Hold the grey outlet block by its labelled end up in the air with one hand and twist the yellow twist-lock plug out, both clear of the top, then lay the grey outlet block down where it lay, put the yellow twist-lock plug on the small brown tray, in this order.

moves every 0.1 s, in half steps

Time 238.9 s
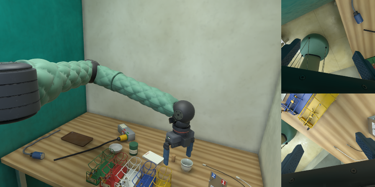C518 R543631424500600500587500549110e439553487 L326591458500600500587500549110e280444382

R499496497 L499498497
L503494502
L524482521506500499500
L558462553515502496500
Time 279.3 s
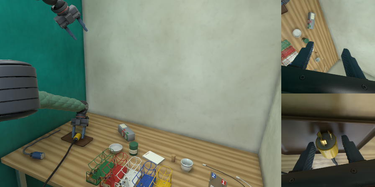C518 R400685548496587450600500493056e363582466 L425513510541576550572439533060e312449394

hold
R499474497500500500514
R499448497
R498418496
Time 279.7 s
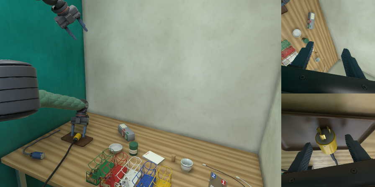C518 R400681548496587450600500493070e361579466 L425513511541576550572439533060e312449394

R498404496
R498394496
R501398498
R499414497
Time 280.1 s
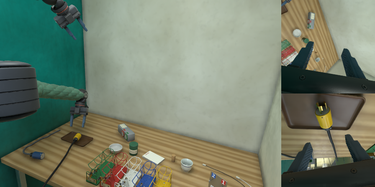C518 R400661548496587451600501493070e354568465 L425513510542576550572439533060e312449394

R501436498
R499462497
R499482497
hold
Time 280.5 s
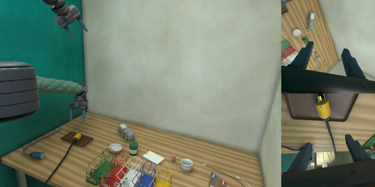C518 R400653548496587450600500493070e352564464 L425513510541576550572439533060e312449395

hold
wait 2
R498496496
R496496495
hold
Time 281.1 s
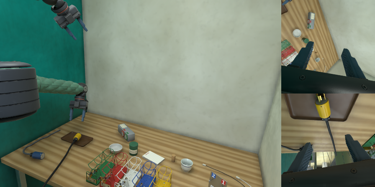C518 R400653548496587450600500493070e351564464 L425513510541576550572439533060e312449394

hold
hold
hold
hold
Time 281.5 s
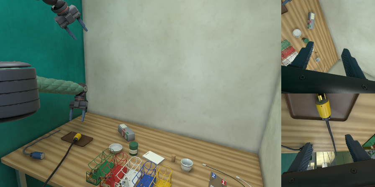C518 R399653548496587450600500493070e351564464 L425513510541576550572439533060e312449394

hold
hold
hold
hold
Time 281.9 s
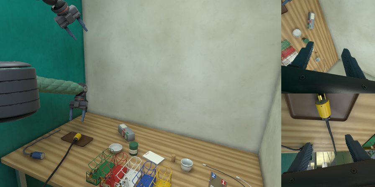C518 R399653548496587450600500493070e351564464 L425513510541576550572439533060e312449394

done
